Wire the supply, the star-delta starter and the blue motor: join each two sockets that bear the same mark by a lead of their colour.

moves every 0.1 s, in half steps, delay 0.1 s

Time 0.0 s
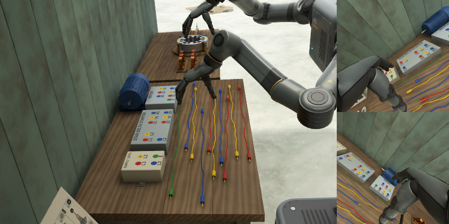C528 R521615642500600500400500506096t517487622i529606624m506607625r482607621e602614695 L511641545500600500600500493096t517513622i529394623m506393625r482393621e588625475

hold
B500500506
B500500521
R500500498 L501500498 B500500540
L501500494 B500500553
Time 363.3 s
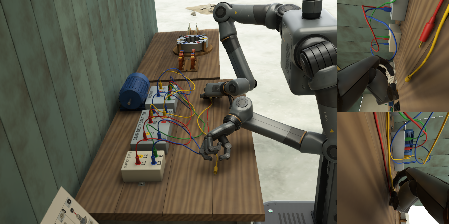C528 R532701659501565576404479519000t515540607i525562608m506545563r486542556e554605676 L522690513494564423597521510009t517472607i526436609m506456575r487460567e622679504

hold
hold
L500504500500498500500
L498510499500496500500
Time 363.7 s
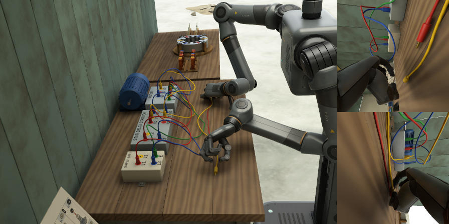C528 R532701659501565576404479519000t515540607i525562608m506545563r486542556e554605676 L522690513494564423597521510008t517471607i525437609m506456575r487460567e622679504

L498518499502494500500
L498526499502494500500
L500532498
L500536500
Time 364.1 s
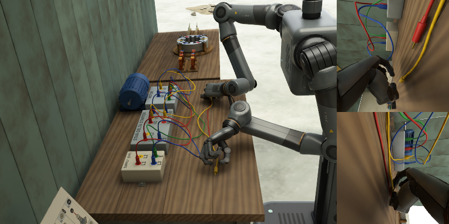C528 R532701659501565576404479519000t515540607i525562608m506545563r486542556e554605676 L522694513497565424597521514008t517471607i525437609m506456575r487460567e621679505

L500530500
L500522500
L502512500
Lt500500501
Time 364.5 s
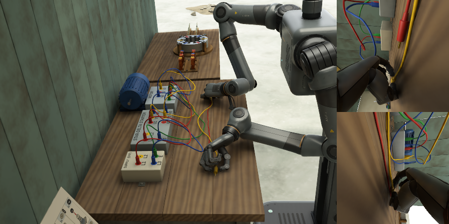C528 R532701659501565576404479519000t515540607i525562608m506545563r486542556e554605676 L521701512497564424597521514008t517471607i525437609m506456575r487460567e622679505

L500506500
hold
Lt501499500i500503500
L500502500t501496500i500505500
L500500500500500498500
L502500500i499505500
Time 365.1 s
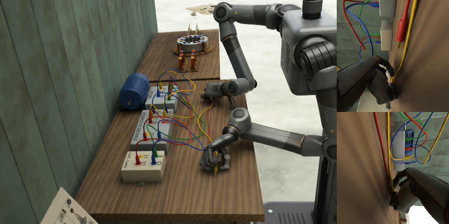C528 R532701660501565576404479519000t515540607i525562608m506545563r486542556e554605676 L521700513497565424597522514006t517469607i525438609m506456575r487460567e622679505

L502500500t500498500i500505500
Lt500501499i500502499
Lt500497498i499505497m500500498r500500498
Lt501492497i500508496m500500497r500500497
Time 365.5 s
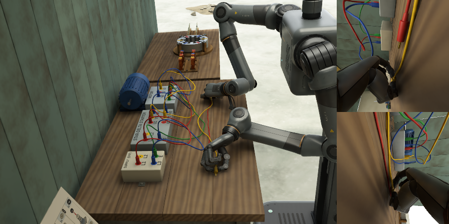C528 R532701660501565576404479519000t515540607i525562608m506545563r486542556e554605676 L521700513497564424597521514002t517467608i525442609m506456575r487460567e622679505

L500500500t501494498i500506497
Lt501497500i500503499m500500497r500500497
R502498500 L504498499t501494498i500506497m500500497r500500497
R506492499 L516492498502500500500t501491496i499510495m500500497
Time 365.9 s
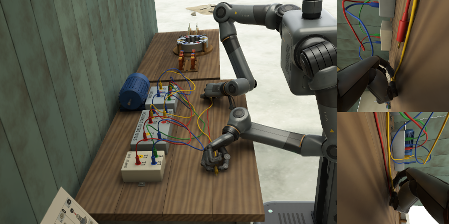C528 R532701660501565576404479519000t515540607i525562608m506545563r486542556e554605676 L522700513497564424597521514000t517466607i525442609m506456571r487460564e622679505

R510482498496500501500 L528482498504502499500t501489495i499511494m500500497r500500497
R512470497492500500500e523480528 L536470496507504496500m500500497
R507456494486500501500e542476548 L530456497515506494500i499512493m500500497r500500497
R497440486478500501500e562468562 L512440497521508491500t503488495m500500497r500499498
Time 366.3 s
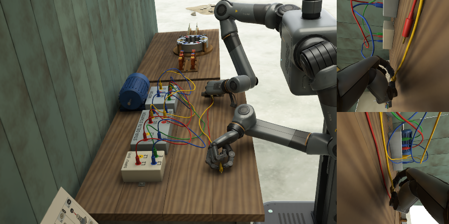C528 R534697659501567574404480520000t516540607i525562608m506545563r486542556e556602679 L527697512497567426597519513000t516466607i525443609m506456567r487460560e627677504

R490440484476498502500e567470558 L498440499521508491500t504486493i499515490r500499498
R489460488486498501500e543486533 L494460501513506495500t504483491i499517488m500499498
R492478492492500500500e525496519 L492476502507504496500t504481490i498519486r500499499
R494490483494498499500e521522520 L494484499505502497500
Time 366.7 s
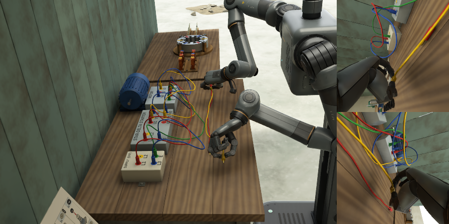C528 R533686656500577564404482522000t516540607i525562608m506545563r486542556e568596690 L528686512497577436599512510000t516465607i525443610m506456564r487459558e628677504

R496494472491496498500e542568538 L494486499506500499500t504485493i499516490m500499498r500499499
R495488489494500499500e569596548 L494486501504502499500t504490495i499512492r500499499e493504506
R494480512499502502500e577590542 L496482501503502497500m500500499r500499499e486504501
R496480507499502502500e566576526 L496484501505502497500i499512492e484506500
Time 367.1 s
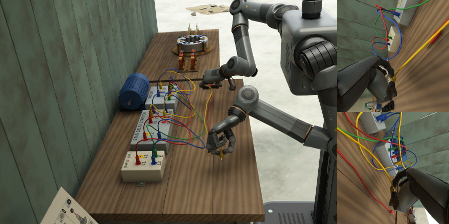C528 R531684651500581559404484522000t516540607i525562608m506545563r486542556e577609697 L527683512497579439599510509000t516465607i525443610m506454562r486458556e626678506

R495482497497500503500e550568513 L494486499
R495484495496500501500e543560507 L494486499504502499500
R495484495494500501500e535548502 L496484501506502499500
R495484497494500501500e528544496 L496484501506502499500
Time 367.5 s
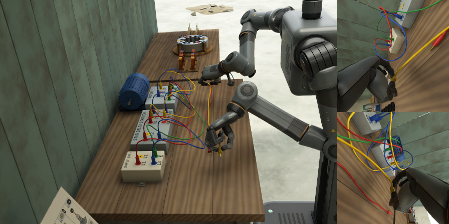C528 R530680652500582557404484523000t516540607i525562608m506545563r486542556e590624700 L525679512498581442599508507000t516465607i525443610m506455562r486457556e622679506

R487472487490500502500e524560488 L488470501509504496500
R472446469482500502500e514582474 L474446502517506492500
R463428455478500501500e487578460 L462430503522508491500
R449424440473500500500 L450426506526510490500t503487494i499514491m500500501
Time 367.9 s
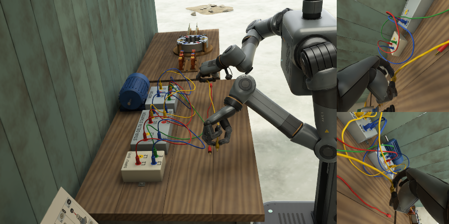C528 R527673648499587550404485524000t516540607i525562608m506545563r486542556e595637698 L523672513499586449600504505000t516465607i525443610m506455562r486457556e613682510

R438428428469500501500 L439428510528512489500t504485492i499516489
R429440416470500503500 L427438511528512487500t504482491i498518487e358476562
R421452409470500503500 L416450509528512489500t504483491e367456617
R419468406470500503500 L411468513528512489500e387440633
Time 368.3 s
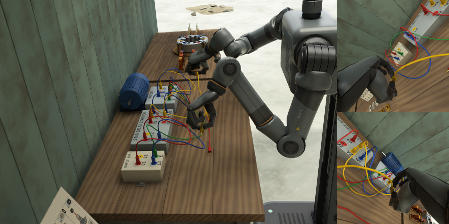C528 R514658632499596530404491527000t516540607i525562608m506545563r486542556e579646685 L510657516504595468600495496000t516465607i525443610m506455563r486457556e583680522

R416480403468498503500 L408482517528512489500t505480489i498520485e402430599
R416490403468498503500 L407490515528512489500t506478487i498522483e415434551
R418496402470500503500 L409498513528512489500t506477486i498523482
R415500401470500503500 L408500511528512489500t506476486i498524481e435452478
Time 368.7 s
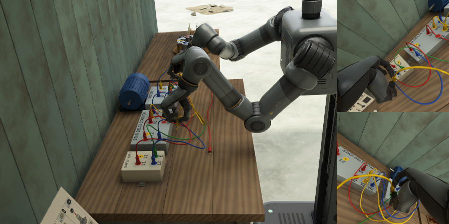C528 R495653611498600507404496528000t516540607i525562608m506545563r486542556e563647669 L490653520511599490598487484000t515465607i525443610m506455563r486457556e561666543

R418502404468500503500 L414500510527510492500e445462451
R426502411468500503500 L424502508527510492500e453468441
R432502419468500503500 L432504506528510489500e458468442
R440506428468500503500 L441506503530508489500e463466449
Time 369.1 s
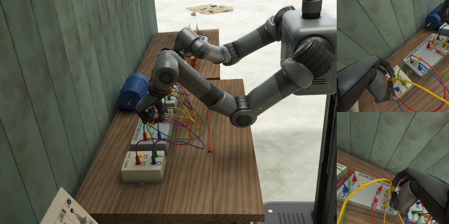C528 R478653589498599484404502528000t516540607i525562608m506545563r486542556e554645653 L472653524520598509594483470000t511462606i525445609m506455563r486457556e548656536

R447512439468500503500 L449510502529508491500e471468455
R455520449468500503500 L455520502529510491500e477472456
R461528458468500503500 L464530502528510489500e482474457
R468540468468500503500 L471542499528508489500t512479488e486478458
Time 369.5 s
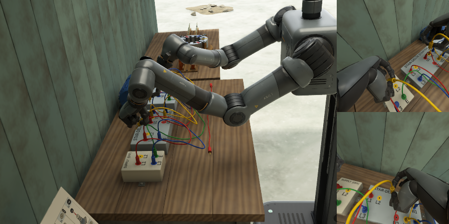C528 R466655573497592461404508527000t516540607i525562608m506545563r486542556e552646643 L460654526531591528589483458000t511462606i525445609m506455563r486457556e540648526

R476550477470500503500 L476552495528508489500
R482560486474502504500 L485560495524506490500
R488564493478502503500e523528509 L489564496519506492500
R496560499486500501500e516520517 L495562495511504495500
